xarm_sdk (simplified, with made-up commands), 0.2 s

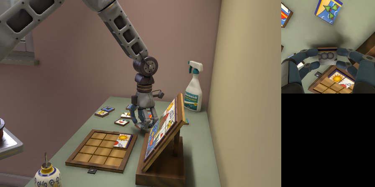R 828 -219 805, 0 0 -100, -28 -96 0, 42, tips 18 -30 131, 18 28 131, -18 28 131, -18 -30 130. Base. Camera 142 -841 1242, 69 65 -31, 69 -72 4
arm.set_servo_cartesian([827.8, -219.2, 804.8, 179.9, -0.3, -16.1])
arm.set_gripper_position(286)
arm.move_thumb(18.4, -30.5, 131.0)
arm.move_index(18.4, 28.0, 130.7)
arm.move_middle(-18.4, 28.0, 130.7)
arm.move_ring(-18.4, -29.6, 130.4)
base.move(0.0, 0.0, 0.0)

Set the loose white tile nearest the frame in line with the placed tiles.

arm.set_servo_cartesian([788.2, -192.8, 816.8, 180.4, -0.1, -23.6])
arm.set_gripper_position(186)
arm.move_thumb(18.4, -25.5, 129.0)
arm.move_index(18.4, 19.0, 126.7)
arm.move_middle(-18.4, 19.0, 126.7)
arm.move_ring(-18.4, -20.6, 126.4)
base.move(0.1, -0.1, 0.0)
